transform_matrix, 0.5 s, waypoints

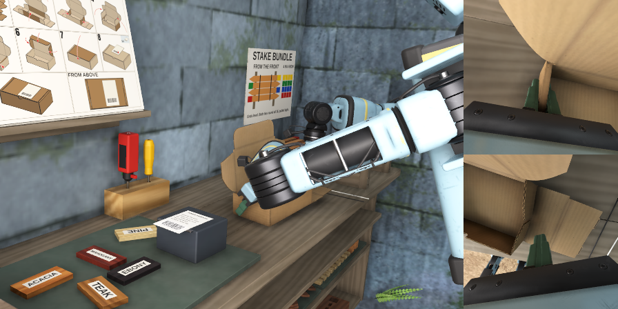R 517 -201 81, 1 10 -100, 43 -90 -8, 0. L 592 45 21, 60 -13 -79, -8 -99 10, 9. Base. Camera -93 1075 466, 56 -79 -23, -81 -59 6
right matrix: 0.901 0.433 0.009 0.517 0.430 -0.898 0.095 -0.201 0.049 -0.082 -0.995 0.081; gripper: 0.000
left matrix: 0.793 -0.085 0.603 0.592 -0.008 -0.992 -0.129 0.045 0.609 0.097 -0.787 0.021; gripper: 0.009
base: 0.000 0.000 0.000

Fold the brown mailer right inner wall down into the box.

right matrix: 0.996 -0.089 0.031 0.530 -0.092 -0.992 0.090 -0.253 0.023 -0.092 -0.995 0.032
left matrix: 0.787 -0.089 0.611 0.595 -0.011 -0.991 -0.131 0.084 0.617 0.096 -0.781 0.017; gripper: 0.000
